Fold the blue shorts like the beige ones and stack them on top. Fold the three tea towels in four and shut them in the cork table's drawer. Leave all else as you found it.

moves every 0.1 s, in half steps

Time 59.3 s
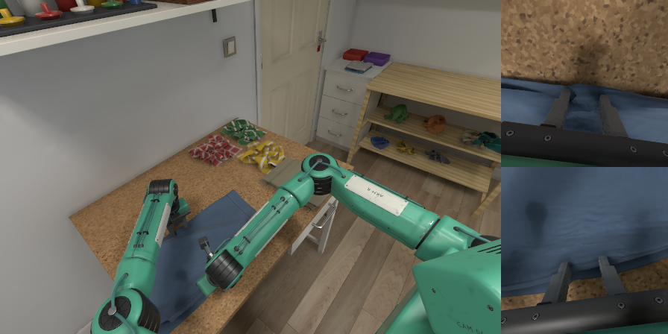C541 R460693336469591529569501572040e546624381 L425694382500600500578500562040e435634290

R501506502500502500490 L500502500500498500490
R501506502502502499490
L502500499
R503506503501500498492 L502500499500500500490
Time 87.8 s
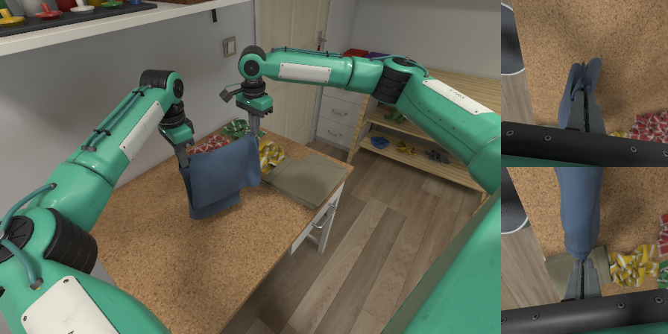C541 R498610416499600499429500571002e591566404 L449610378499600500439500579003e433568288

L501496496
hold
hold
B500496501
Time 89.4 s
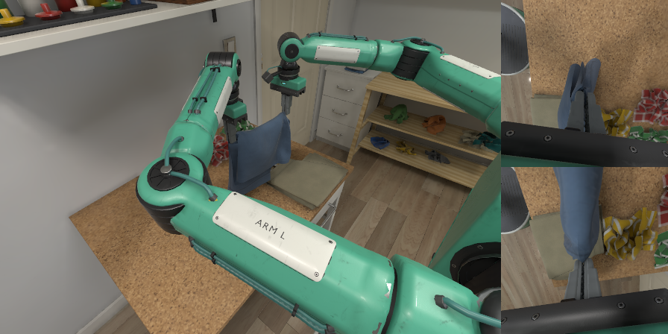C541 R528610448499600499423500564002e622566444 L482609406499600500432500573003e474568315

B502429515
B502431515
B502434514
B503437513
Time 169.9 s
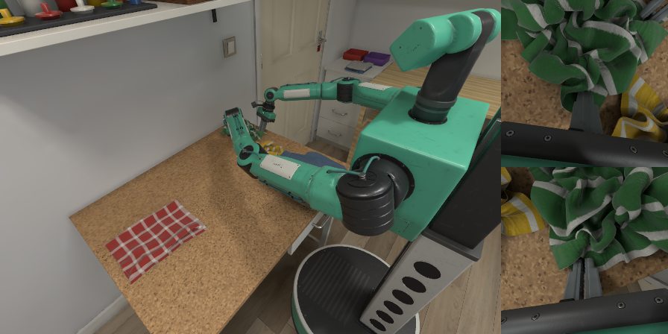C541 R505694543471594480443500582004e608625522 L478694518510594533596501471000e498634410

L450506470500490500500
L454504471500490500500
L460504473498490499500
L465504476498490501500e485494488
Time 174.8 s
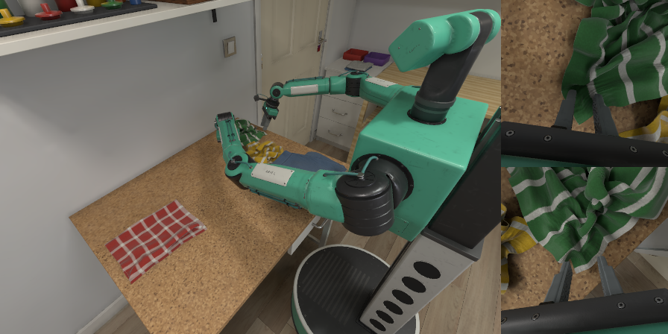C541 R509685543466594492477500597036e618620526 L464694510498594534600501503024e489637401

hold
hold
L503508495501500498493
hold
hold
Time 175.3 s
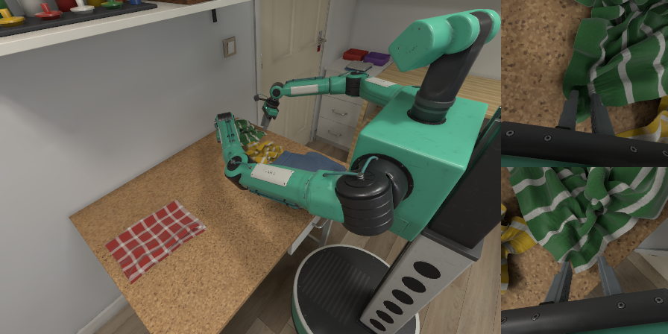C541 R509686543467594492477500597036e618620526 L464694510498594535600501503018e488637400

hold
L505508497498500499493
hold
hold
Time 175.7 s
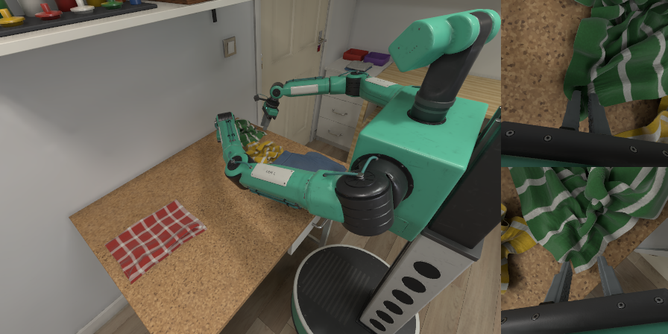C541 R509685543466594492477500597036e618620526 L464694510498594534600501503011e489637401

hold
L503508497501500498494
L503508497501500498494
hold
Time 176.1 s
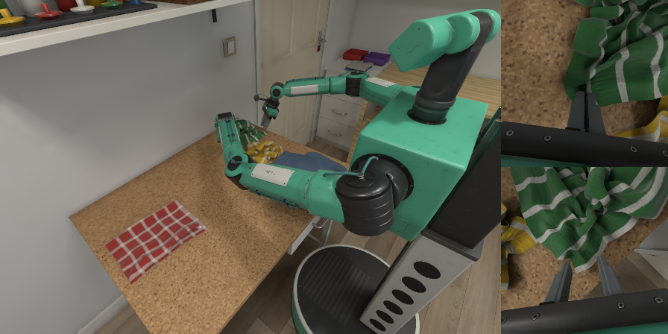C541 R509685543466594492477500597036e618620526 L465694510498594535600501503003e489637401

hold
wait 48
R498500491500512500500
R497504489500526500500
R497506489500530500500e498498499
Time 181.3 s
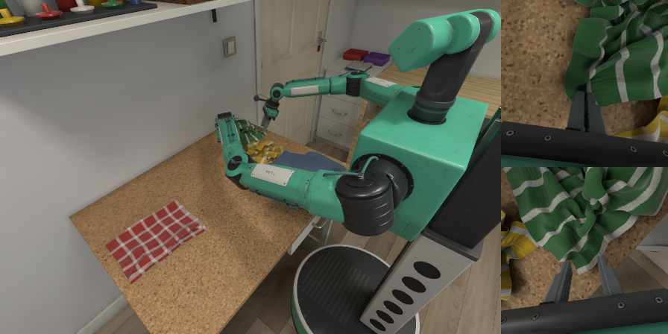C541 R508686542466594494483500598036e618620526 L465694510499594535600500503003e489637401

R496508491500530500500e496496499
R496508491500530500500e488498499
R496508493500530500497
R495510495500530500500
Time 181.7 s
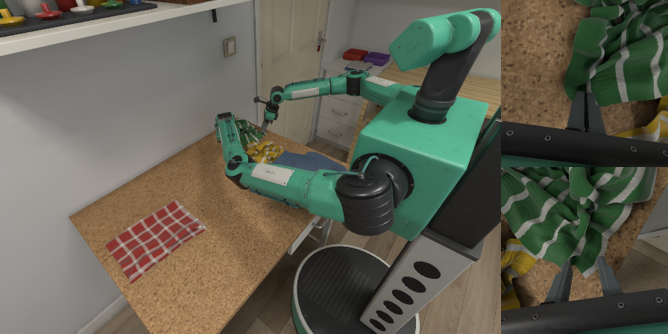C541 R508688540466594503508500600033e618619526 L465694510499594535600500503003e489637401

R495512495500528500500
R493512496500518500500
R492512498
R492512500
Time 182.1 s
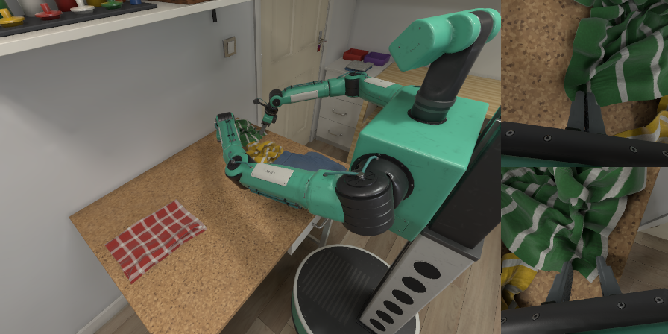C541 R506691540466594507522500598033e616620525 L465694510499594535600500503003e489637401

R494512500
R496512499
R498512499
R500510500
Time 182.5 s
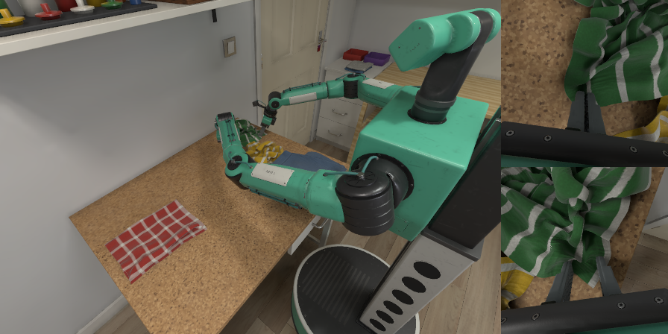C541 R505693540466594507522500598033e615622525 L465694510499594535600500503003e489637401

R501512498
R501514498
hold
hold
R500514500501500498494
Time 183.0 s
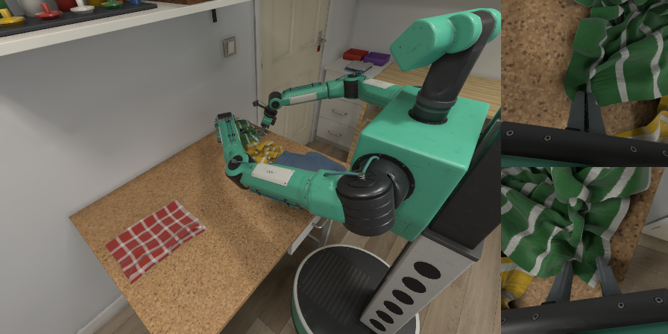C541 R505694540466594507522500598033e615622525 L465694510498594535600501503003e489637401

hold
hold
hold
R501514498500500500493
hold
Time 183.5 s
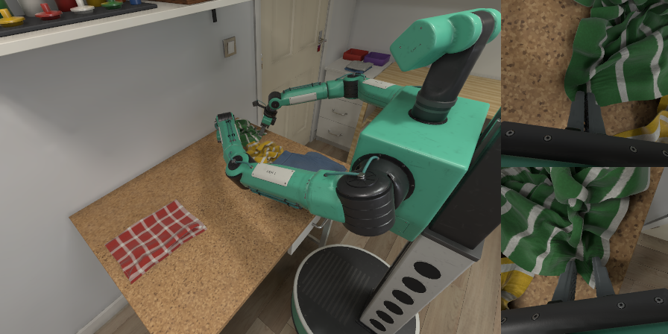C541 R505694540466594508522500598023e615622525 L465694510498594535600501503003e489637401

hold
hold
R501514498499500498493
hold
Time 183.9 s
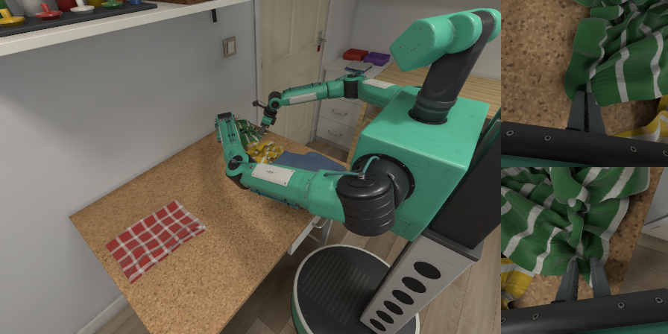C541 R505694540466594507522500598017e615622525 L465694510498594535600501503003e489637401

hold
hold
R501514496500498500494
hold
hold
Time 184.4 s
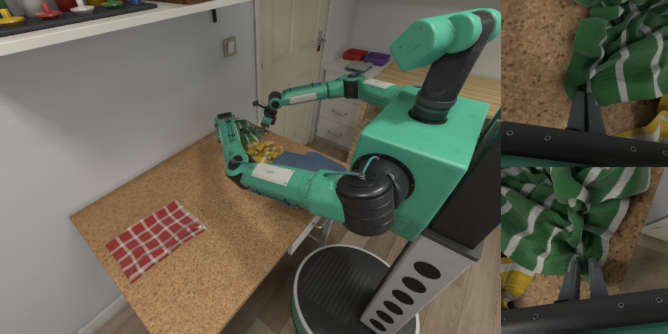C541 R505694540466594507521500598013e615622525 L465694510498594535600501503003e489637401

hold
R501514496501500498494
R501514496501500498494
hold
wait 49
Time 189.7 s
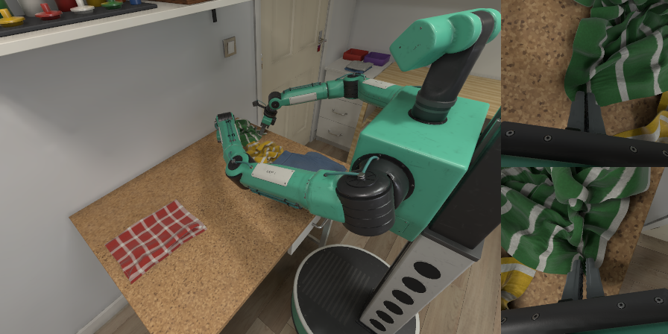C541 R505694540466594508521500598006e615622525 L465694510498594535600500503003e489637401

R497478497499498498500 L501474488
R490444497499494498500e491472502 L501440482
R485418494500492500500e489462503 L495416478
R487416488502492501495e489464501 L497414472
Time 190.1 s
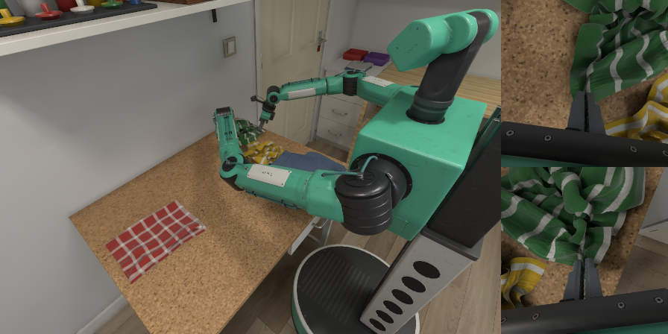C541 R503684540467594506518500598004e614617525 L464684507499594535600500503002e484635397

R487422486500492500500e488470499 L494424469
R484432483500492500500e482474497 L490434468
R479440478500494500500 L484440465
R475444469499494502500 L480442458e471478468
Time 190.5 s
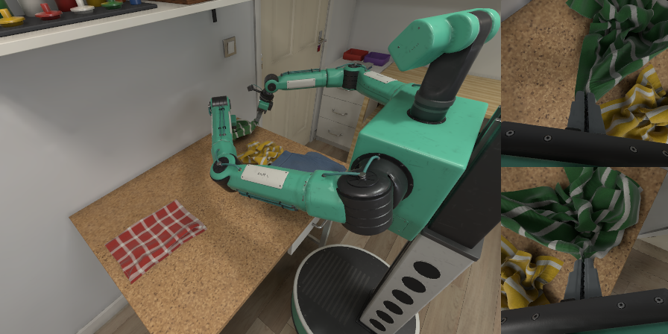C541 R500669537466594504513500599002e612611525 L462669501499594535600500503002e478630391

R469446459499494502500 L471446447502500501500
R462448449501494502500 L464448441
R454450438502494501500 L458452433
R451454435500494500500 L452454430
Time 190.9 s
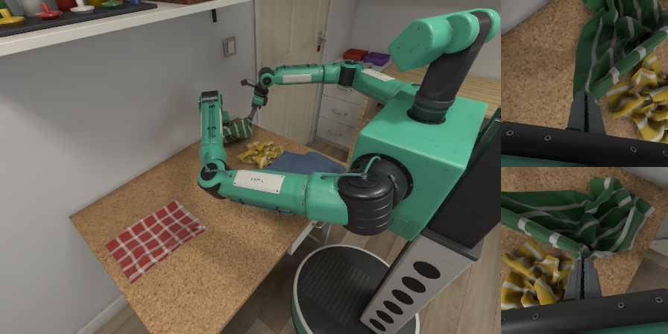C541 R491659527465594503508500600002e605606523 L455658489498593536600500503002e470627380

R448454430499496502500e442474478 L450456425502500501500
R447456428499496502500 L450456423
R447456426501494502500 L452458423502498499500
R451460427502494501500 L454460424e478484442
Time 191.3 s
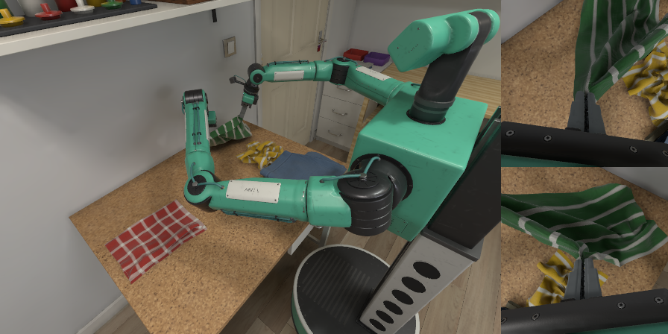C541 R481650514464593501505500600002e594601518 L445650475498593537600501503002e464625366

R454460430499494502500 L457462427e479478445
R458460433499494502500 L463460430e484482450
R466464441499494502500 L471462437502500501500
R474464450 L478462442
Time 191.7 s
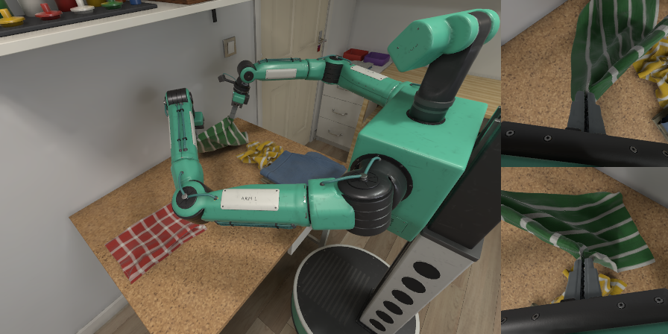C541 R470641497463593500500500600002e584597512 L435641458498593538600500504002e460621353

R483464454499496502500 L489464447
R492464452 L497464448500500500500
R501464449501498502500 L505464443502498501500
R508464444501498502500e494480492 L510464439
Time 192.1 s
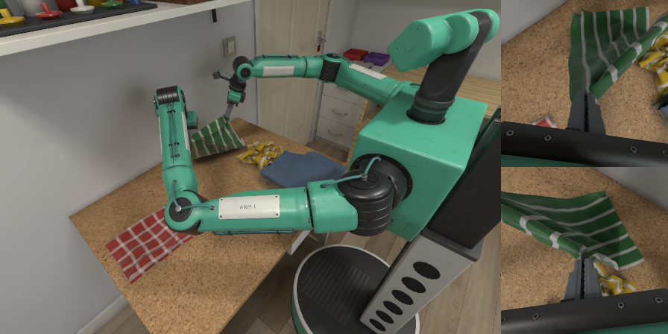C541 R467634487462592499498500600002e580594509 L434634446498592539600500505002e459620343

R516466438499498502500e494476492 L517466434
R523468436499498502500 L522466433502500501500
R530468432499498502500 L529468429
R537466429499498502500 L534468426e503490433
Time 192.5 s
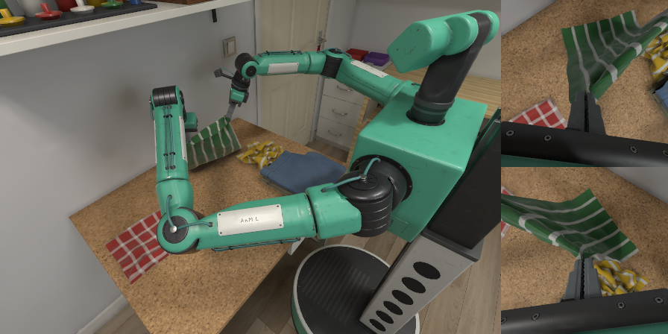C541 R471627473460592499497500600002e580589508 L438627432498592540600500505002e458619330

R545468425499498502500 L541470424500500500500
R550470422 L546468421502500501500
R554472421500498500500 L550470420
R559472418e503476497 L554472419
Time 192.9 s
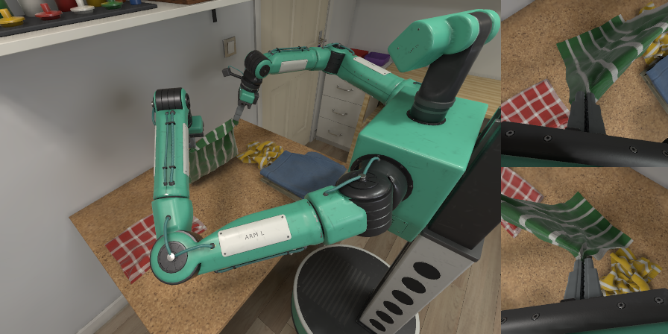C541 R481620456459591499496500600002e581584508 L447621415497591541600501506002e460617313

R567474418499498502500e505474497 L560472421500498500500
R571474419e505474497 L567472420502498501500
R577476421499496502500e503474495 L570474421
R573478426e502474492 L569478427
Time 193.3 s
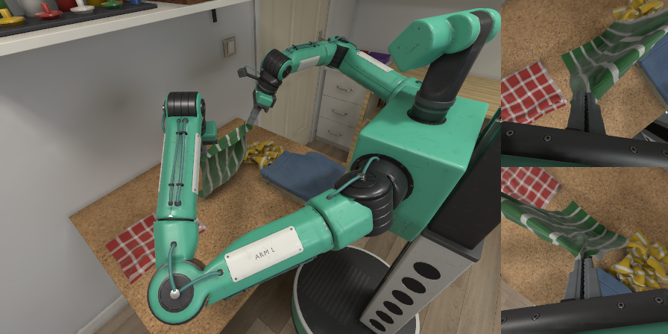C541 R496615439457590498494500600002e582578508 L460615398496591542600501507002e466613296

R547486456 L545486454501500498500
R518494486
L501498502
hold
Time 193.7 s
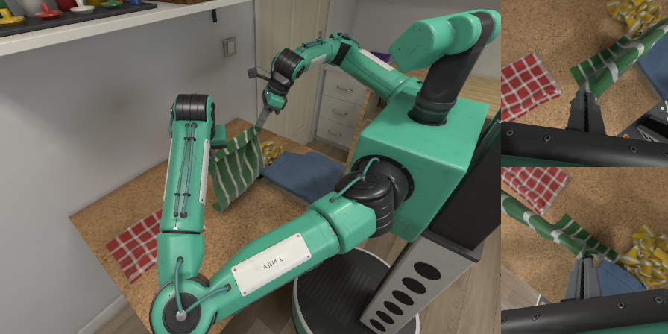C541 R501613433458591497494500600002e583576507 L466614392497590543600500507002e468612290

hold
R504492499e498496499 L505492497e500492500
R504482499e498486499 L505482497e500482500
R504468501e498472499 L502468499e499470502
